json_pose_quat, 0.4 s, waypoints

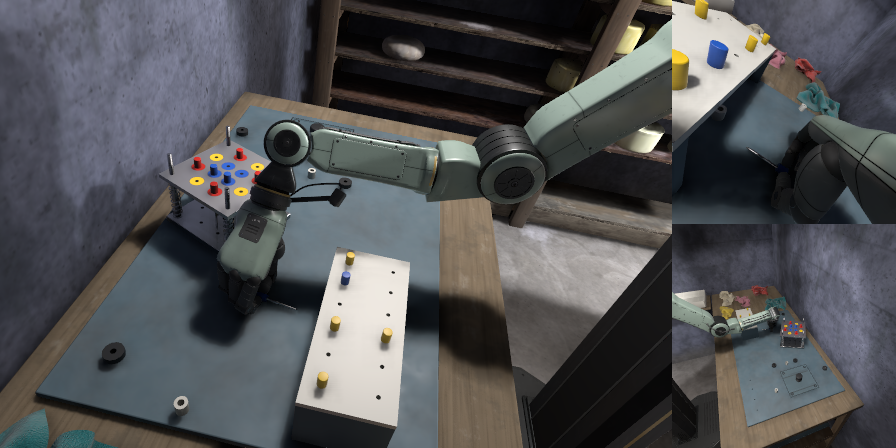R 689 200 891, 0 0 -100, 23 97 0, 0, tips 22 42 129, 24 70 131, 8 52 90, -13 49 80. Base. Camera 547 664 1493, 5 -75 -66, -98 -17 12
{"arm": {"position": [0.689, 0.200, 0.891], "rotation": [0.002, -0.115, -0.993, -0.001], "gripper": 0.000, "thumb": [0.022, 0.042, 0.129], "index": [0.024, 0.070, 0.131], "middle": [0.008, 0.052, 0.090], "ring": [-0.013, 0.049, 0.080]}, "base": [0.000, 0.000, 0.000]}

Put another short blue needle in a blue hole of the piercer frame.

{"arm": {"position": [0.689, 0.200, 0.893], "thumb": [0.023, 0.044, 0.127], "index": [0.025, 0.065, 0.129], "middle": [0.008, 0.053, 0.083], "ring": [-0.013, 0.049, 0.075]}}
